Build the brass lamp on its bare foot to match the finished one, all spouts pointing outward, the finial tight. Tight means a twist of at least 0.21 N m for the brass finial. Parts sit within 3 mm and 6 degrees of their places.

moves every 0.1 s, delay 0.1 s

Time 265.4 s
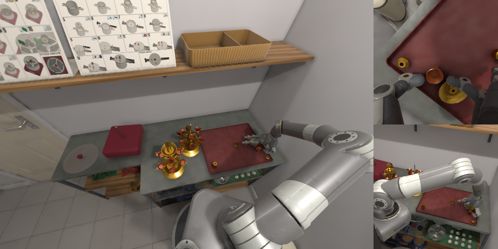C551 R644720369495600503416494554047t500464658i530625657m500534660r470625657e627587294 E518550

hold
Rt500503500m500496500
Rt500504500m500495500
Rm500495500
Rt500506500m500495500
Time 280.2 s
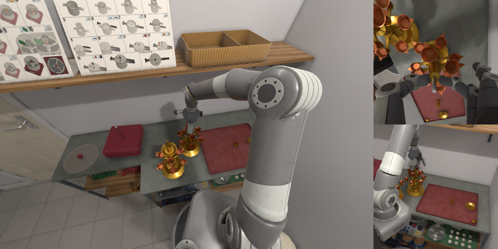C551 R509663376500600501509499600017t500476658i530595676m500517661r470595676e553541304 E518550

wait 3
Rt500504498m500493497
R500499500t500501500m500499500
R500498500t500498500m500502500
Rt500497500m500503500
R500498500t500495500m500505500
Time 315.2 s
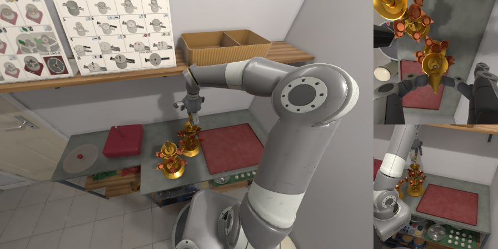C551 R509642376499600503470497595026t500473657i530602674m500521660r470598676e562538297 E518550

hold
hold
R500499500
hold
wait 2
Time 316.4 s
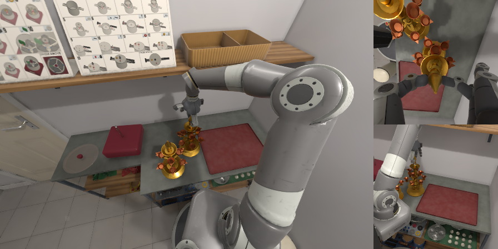C551 R508645376498600503469497595026t500473657i530602674m500521660r470598676e562539299 E518550

R500506499
hold
hold
R501501501
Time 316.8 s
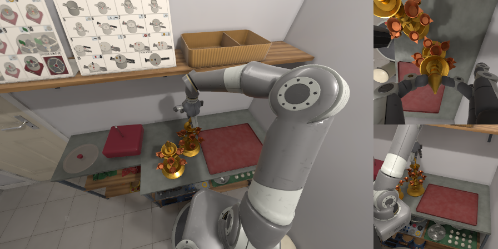C551 R508647376498600503469496595026t500473657i530602674m500521659r470598676e563540300 E518550

hold
R501501501500501500500
R501501501500506500500m500488494r500499500
R501501501500513500500
R501501500500521500500
R501500500500530500500t500508497m500488495r500498501
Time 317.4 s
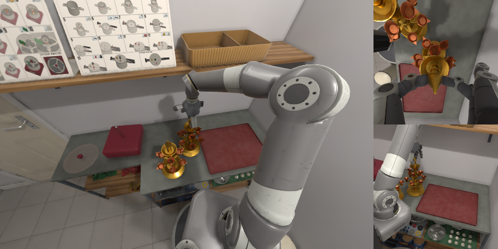C551 R508647376499600504483496598025t500472657i530602674m500521659r470596676e561539299 E518550

R501500500500540500500
R502500500500547500500e490498498
R502500500500549500500
R502500500500550500500
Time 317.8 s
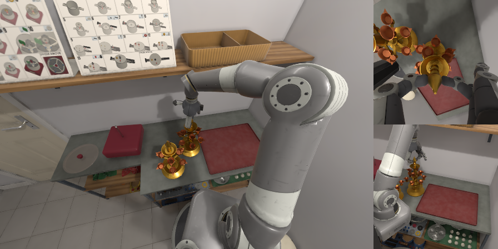C551 R509647376501600503545496589025t500473657i530602674m500521659r470595677e556538298 E518550

R502500499500551500500
R502500499500552500500
R501500499500553500500
R501500499500553500500
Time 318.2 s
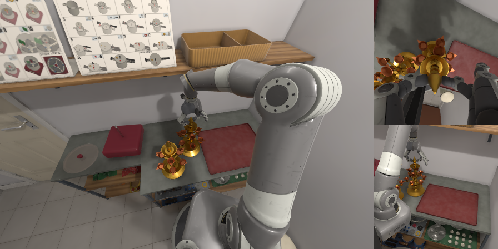C551 R509647376503600501595497531025t500472657i530602674m500521659r470595677e550537296 E518550

R501500500500553500500e494500501
R501500500500553500500
R501500500500552501500
R501500500500552500500
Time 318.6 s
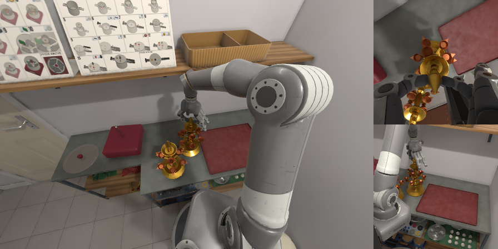C551 R509647375503600498588497452025t500473657i530602674m500521659r470595677e547536296 E518550

R501500500500553500500
R501500500500552500500
R501500500500538500500
R501501500500521500500e492500498
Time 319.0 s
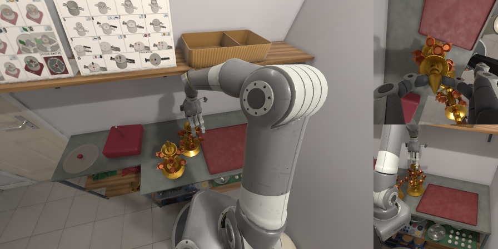C551 R509647375501600497529497404025t500473657i530602674m500521659r470595677e543536295 E518550

R501501500500513500500e483499495
R501500500500511500500e474499493
R501501500500511500500e471500492
R501500500500509500500e475501493
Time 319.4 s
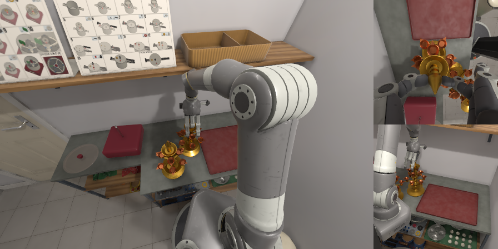C551 R509647375500600496507496400025t500473657i530602674m500521659r470595677e534536292 E518550

R502500500500505500500
hold
hold
R501499500500500500500
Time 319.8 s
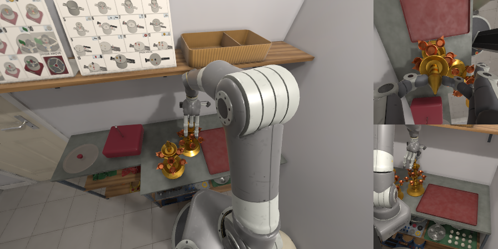C551 R509647375500600496500496400025t500473657i530602674m500521660r470595677e530536291 E518550

hold
hold
hold
R501500500500494500500t500505498i500504497m500491496
R502501500500487500500t500502499i500501499m500497499
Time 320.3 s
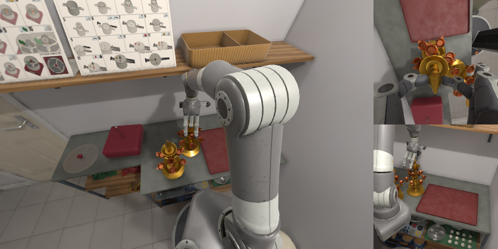C551 R509647375500600496501496400026t500473658i530602674m500521660r470595677e530536291 E518550

R502501500500477500500t500499500i500501500m500501500
R502501500500467500500t500498500m500502500
R501500500500457500500t500497500m500502500
R500500500500450501500
